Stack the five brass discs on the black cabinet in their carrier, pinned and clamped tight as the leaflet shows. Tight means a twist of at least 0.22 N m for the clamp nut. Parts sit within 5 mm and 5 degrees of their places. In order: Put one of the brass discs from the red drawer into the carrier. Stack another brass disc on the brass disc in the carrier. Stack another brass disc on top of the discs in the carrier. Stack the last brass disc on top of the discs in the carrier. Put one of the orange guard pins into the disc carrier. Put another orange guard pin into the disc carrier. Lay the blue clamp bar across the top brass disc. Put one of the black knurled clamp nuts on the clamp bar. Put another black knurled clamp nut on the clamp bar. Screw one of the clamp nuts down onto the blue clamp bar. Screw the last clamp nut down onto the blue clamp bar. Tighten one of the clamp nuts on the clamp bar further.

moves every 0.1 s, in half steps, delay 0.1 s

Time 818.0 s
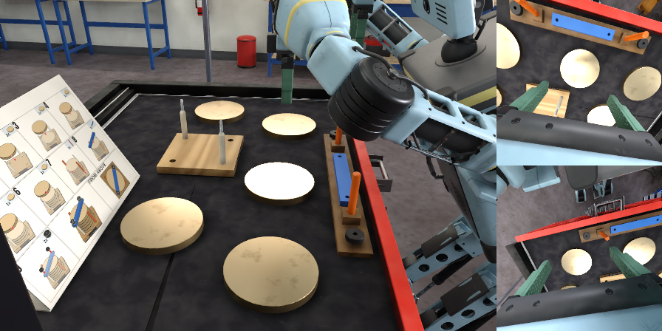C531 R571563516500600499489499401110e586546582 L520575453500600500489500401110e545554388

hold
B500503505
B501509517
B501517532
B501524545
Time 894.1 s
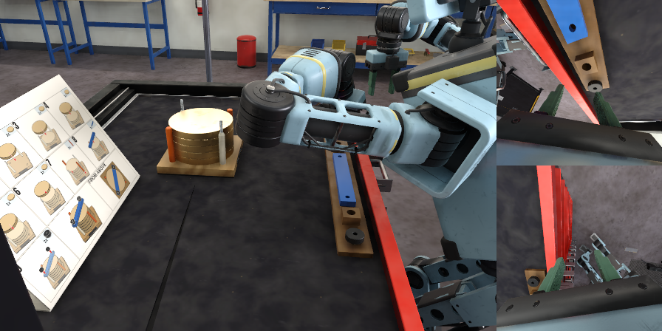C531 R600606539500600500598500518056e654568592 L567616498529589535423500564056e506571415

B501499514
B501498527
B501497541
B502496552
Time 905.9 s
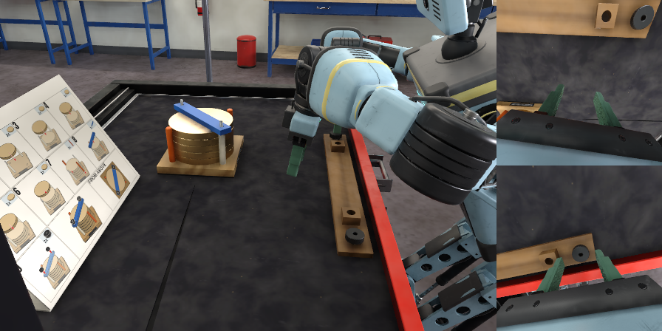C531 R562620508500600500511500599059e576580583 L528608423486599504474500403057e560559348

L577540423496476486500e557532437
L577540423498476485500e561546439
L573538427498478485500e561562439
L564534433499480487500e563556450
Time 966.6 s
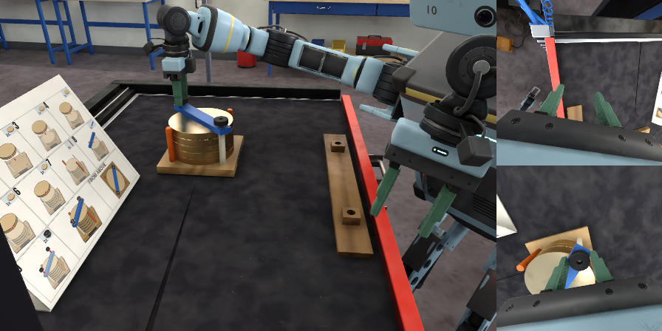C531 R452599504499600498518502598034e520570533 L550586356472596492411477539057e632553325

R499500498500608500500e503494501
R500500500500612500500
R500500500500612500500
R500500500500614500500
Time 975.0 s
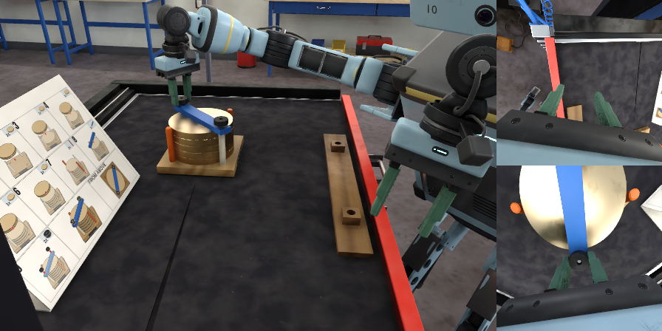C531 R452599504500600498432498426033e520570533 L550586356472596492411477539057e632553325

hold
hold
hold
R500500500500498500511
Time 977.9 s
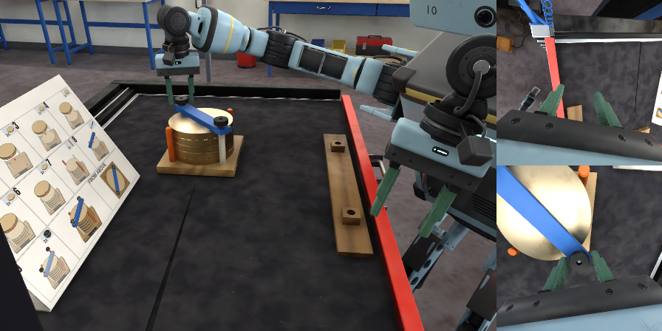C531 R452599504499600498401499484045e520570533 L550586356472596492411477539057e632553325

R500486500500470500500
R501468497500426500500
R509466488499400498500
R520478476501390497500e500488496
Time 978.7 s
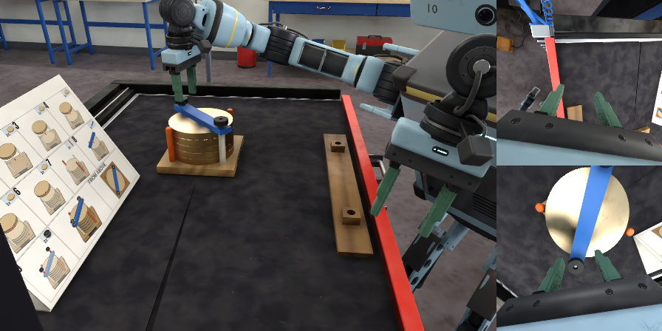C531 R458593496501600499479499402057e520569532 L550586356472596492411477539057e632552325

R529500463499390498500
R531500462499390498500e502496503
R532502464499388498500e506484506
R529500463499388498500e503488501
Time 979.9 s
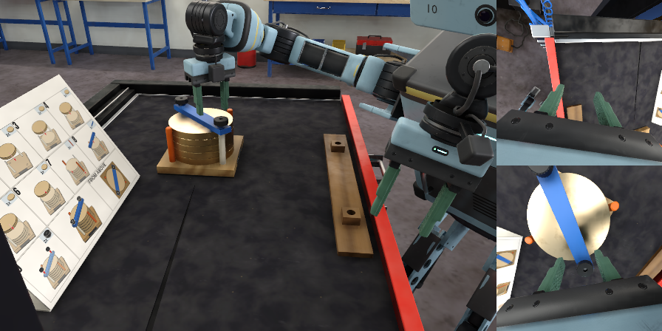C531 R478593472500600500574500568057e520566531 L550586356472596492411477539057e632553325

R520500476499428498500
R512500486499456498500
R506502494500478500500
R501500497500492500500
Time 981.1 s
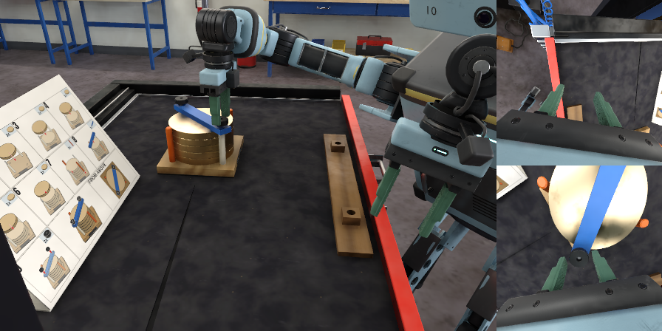C531 R482598468500600497533503594044e520569532 L550586356472596492411477539057e632553325

R500510500500500500478
hold
hold
hold
R500502500500508500500e501494502
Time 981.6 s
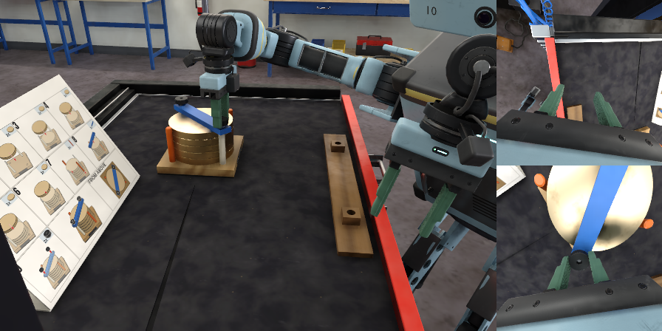C531 R482599468500600497533503594034e520569532 L550586356472596492411477539057e632553325

R500502500500550500500e504484502
R500502500501594497500
R500502500501614497500e503492501
R500502500502618499500
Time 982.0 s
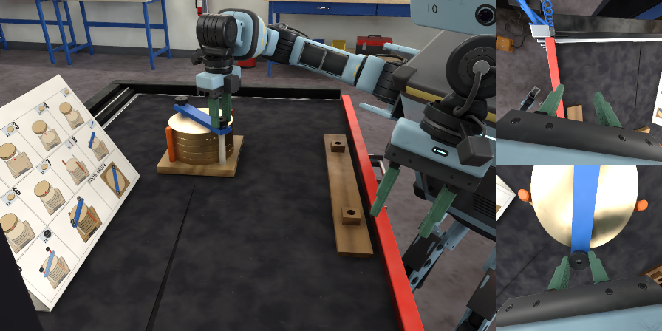C531 R482599467500600497572502569034e520567533 L550587356472596492411477539057e632553325

R500502500500620500500e504490502
R500502500500618500500
R500502500501620497500
R501502502501616497500
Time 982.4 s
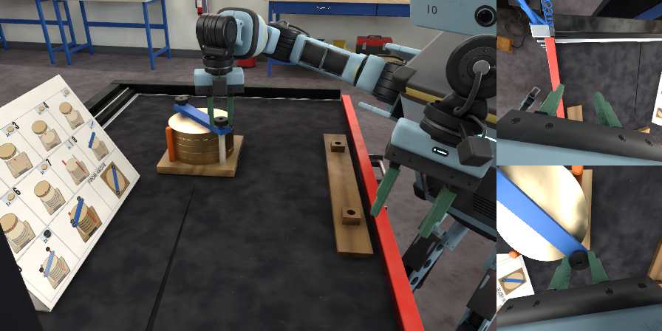C531 R482599467499600497600500499033e521565533 L550586356472596492411477539057e632553325

R501502502501592497500e503492501
R501502502501568497500
R501502502499556498500
R500502500499554498500
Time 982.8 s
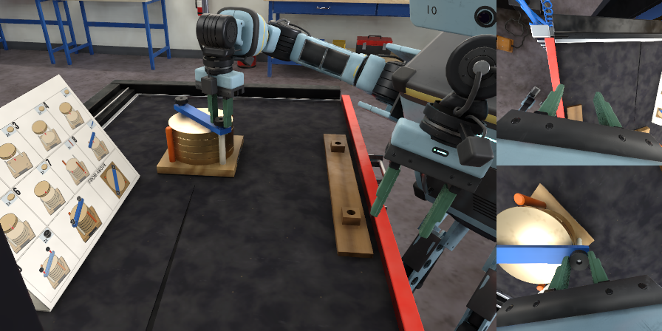C531 R482599467499600497573499431033e521565533 L550586355472596492411477539057e632553325

R500502500501554497500
R501502502501554497500
R501502502499554498500
R501502502499554498500e502496503
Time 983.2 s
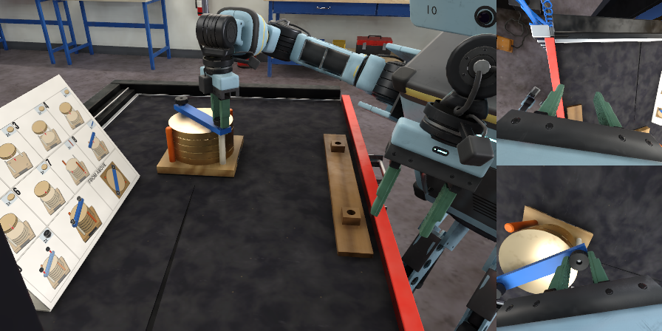C531 R482599467499600498540498409033e521565533 L550586355472596492411477539057e632553325

R500502500499554498500
R500502500499556498500
R500502500499556498500
R500502500499556498500e503494501
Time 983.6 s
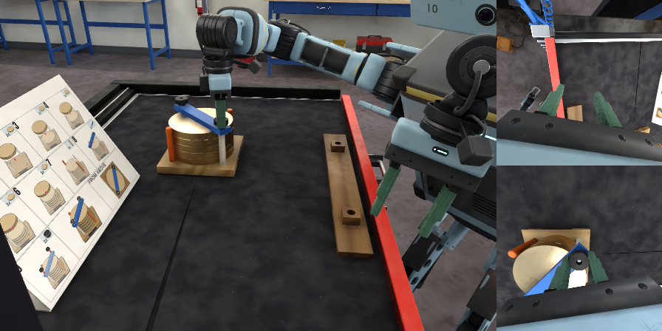C531 R482599467499600498501498400033e521564533 L550586356472596492411477539057e632552325

R501502502499554498500
R500502500499554498500
R500502500499556498500
R500502500499556498500
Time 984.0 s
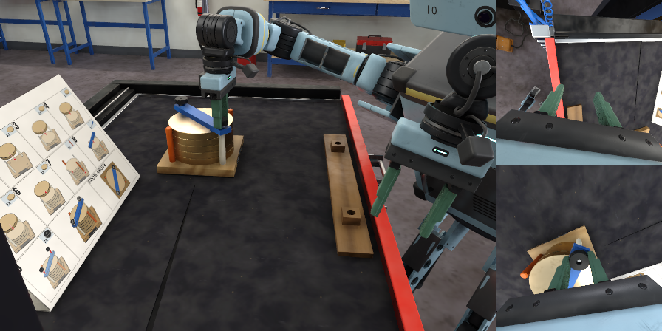C531 R482599467500600497463497407033e522563533 L550586356472596492411477539057e632553325

R500502500499554498500
R500502500499554498500
R500502500500556500500
R500500500500558500500
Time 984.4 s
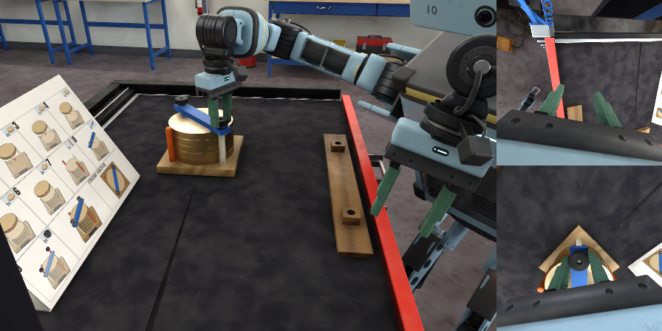C531 R482599467500600497430498429035e522563533 L550586356472596492411477539057e632553325

R500500500500556500500
R499500503500556500500
R501500502499556498500e503490501
R500500500499554498500
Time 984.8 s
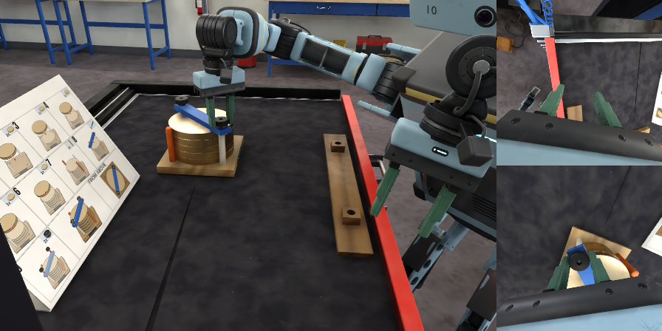C531 R482599468500600497407499463035e522563533 L550586356472596492411477539057e632553325

R500500500500554500500
R500500500500554500500
R500500500502556499500
R500500500502552499500
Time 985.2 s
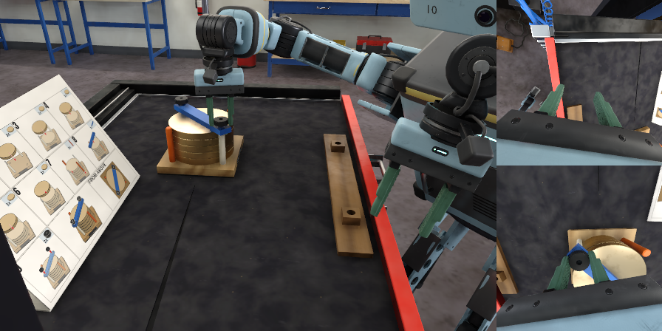C531 R482599467500600497400500501035e522562533 L550586356472596492411477539057e632553325

R500500500500534500500
hold
hold
R500500500500502500510
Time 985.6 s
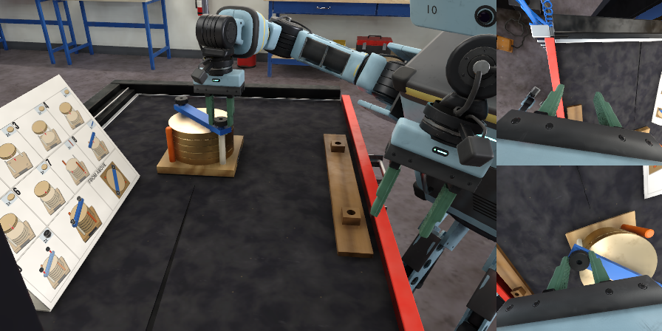C531 R482599467500600497402500520035e522562533 L550586356472596492411477539057e632553325

R500500500500502500509
hold
hold
R500500500500492500500
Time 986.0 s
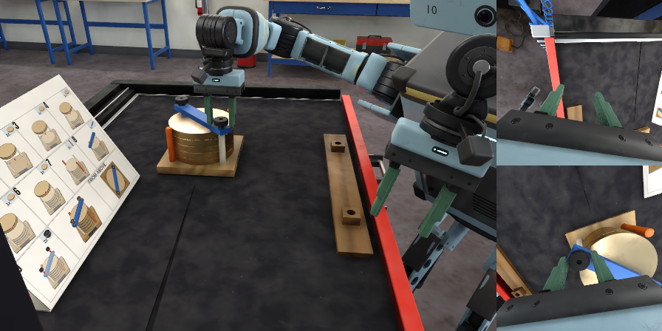C531 R482599468500600497402500521044e522562533 L550586356472596492411477539057e632553325

R500500500500454500500
R500500500500414500500e500500500
R500500500500398500500
R500500500499394503500
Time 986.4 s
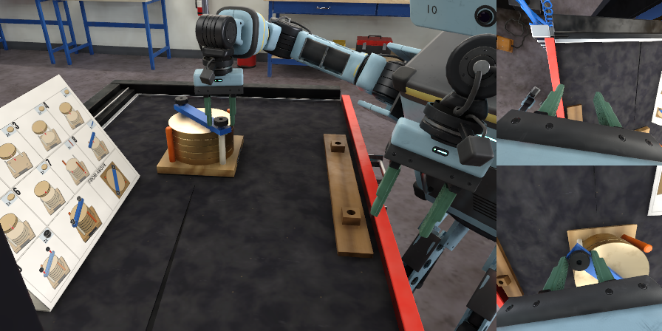C531 R482599468500600497402500478044e522563533 L550586356472596492411477539057e632552325

R500502500499392503500
R500500500500400500500e500500500
R500500500500438500500
R500498500500478500500
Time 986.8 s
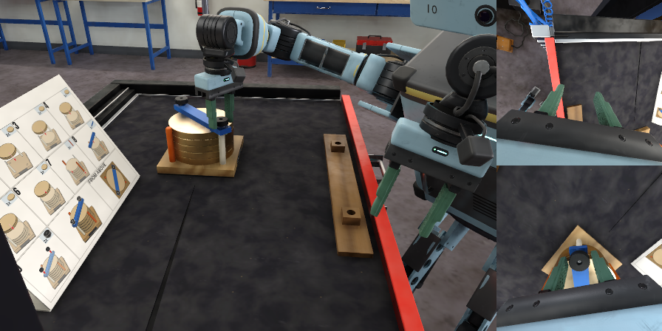C531 R482599468500600497443498418044e522563533 L550586356472596492411477539057e632552325

hold
hold
R500500500500502500478
hold
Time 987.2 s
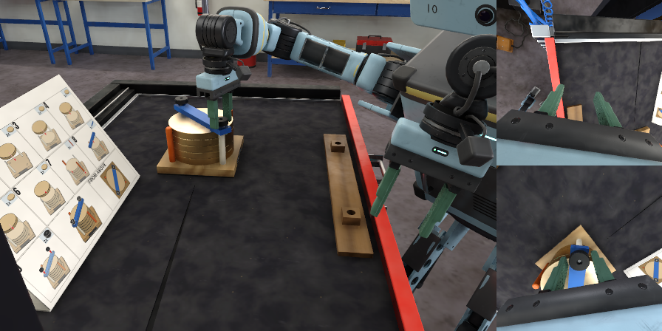C531 R482599468500600497446498416044e521563533 L550586356472596492411477539057e632552325

R500500500500500500500
hold
R500500500500504500500
R500500500500522500500
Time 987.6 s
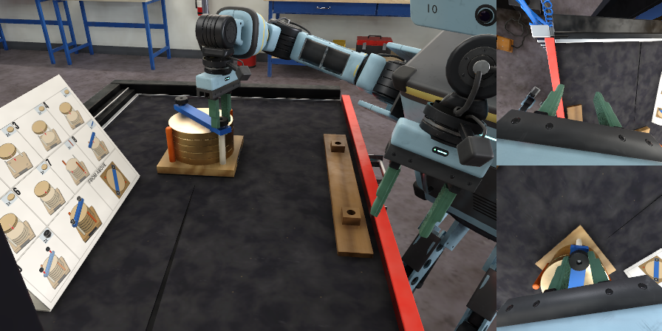C531 R482599467500600497445498416033e521563533 L550586356472596492411477539057e632552325

R500500500500542500500
R500500500500498500500
hold
hold
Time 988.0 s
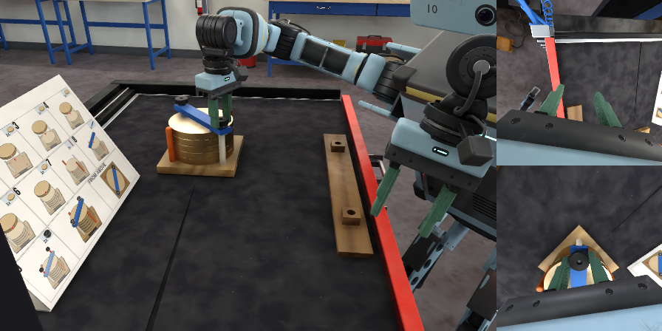C531 R482599467500600497443498418033e521564533 L550586356472596492411477539057e632552325

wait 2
R500500500500508500500
R500500500500514500500
R500500500500500500500
hold
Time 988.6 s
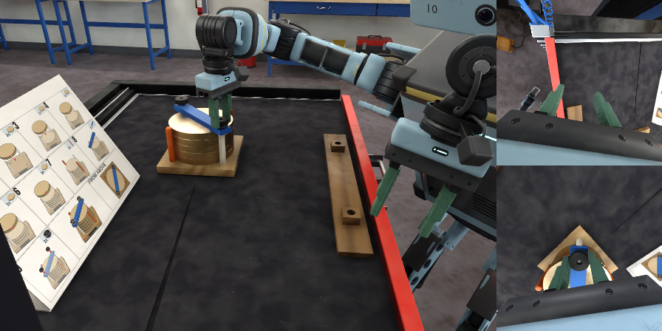C531 R482599467500600498440498420033e521564533 L550586356472596492411477539057e632552325

hold
hold
hold
R500500500500500500523
hold
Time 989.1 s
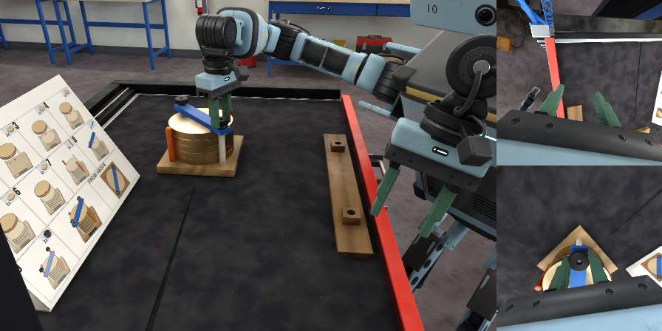C531 R482599467500600497442498419034e521564533 L550586356472596492411477539057e632552325

hold
hold
hold
R500492500
R500478500
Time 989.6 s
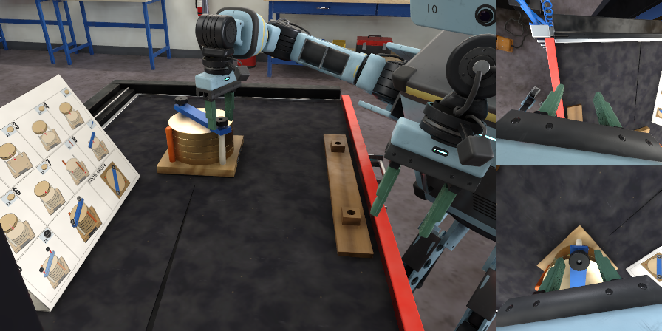C531 R482599467500600498442498419056e521564533 L550586356472596492411477539057e632552325

R520464497500500504500
R551456492501500513500
R578460490503500520500
R593472488503500520500
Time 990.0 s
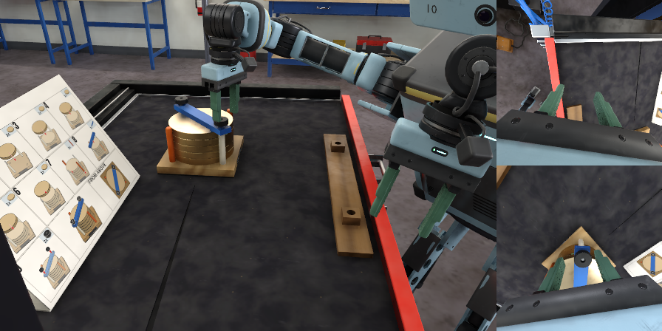C531 R490591466493600498442494419056e523561535 L550586356472596492411477539057e632552325

R598482487503500520500e515482517
R599484486502500518500e513476506
R602484487502500518500e511472498
R602484487503500520500
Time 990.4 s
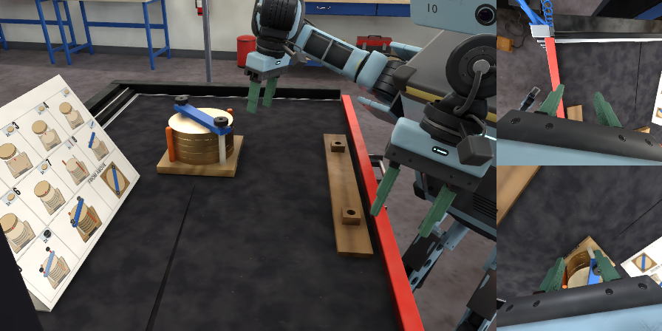C531 R511587464478598500444487418056e526557537 L550586356472596492411477539057e632552325

R574488490503500512500
R533496496
R506500499500500500500
hold
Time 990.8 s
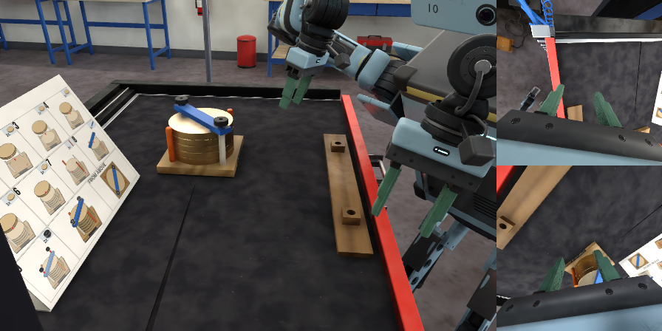C531 R524585463470596501445484418056e527553536 L550586355472596492411477539057e632552325

hold
hold
hold
hold
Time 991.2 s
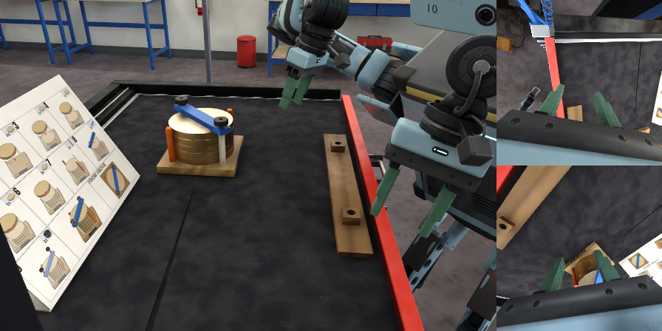C531 R524585463470595501445484418056e527553535 L550586356472596492411477539057e632552325

hold
hold
hold
hold
